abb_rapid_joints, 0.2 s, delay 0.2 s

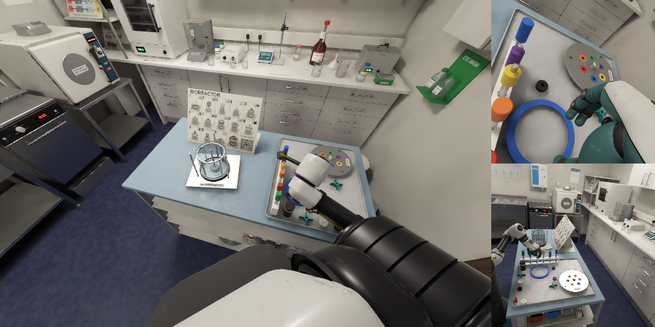R joints -22 44 139 3 -103 84, 294 -400 147, 2 0 -100, 49 -87 0, 45, tips 15 16 124, 24 76 125, 6 76 125, -10 40 66, -22 40 59. Torso joints 449. Base. Head -25 50. Camera 59 -38 688, 58 -27 -77, -42 -91 0
MoveAbsJ [-22.1,43.9,138.9,3.0,-103.3,84.2], vmax, fine, tool0;
g_MoveTo 45.0;
Set_thumb [15.1,16.1,124.3];
Set_index [23.5,76.5,125.0];
Set_middle [6.1,75.9,124.9];
Set_ring [-9.7,40.2,65.6];
Set_little [-21.7,39.6,59.5];
Set_torso [449.4];
Set_base [0.0,0.0,0.0];
Set_head [-25.0,49.9];

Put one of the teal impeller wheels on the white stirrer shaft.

MoveAbsJ [-28.1,23.2,136.4,-17.8,-106.3,86.0], vmax, fine, tool0;
g_MoveTo 44.9;
Set_thumb [15.1,17.2,124.4];
Set_index [23.5,76.9,125.2];
Set_middle [6.1,76.5,124.8];
Set_little [-21.5,39.7,58.9];
Set_base [-0.1,0.0,0.0];
Set_head [-24.9,49.9];
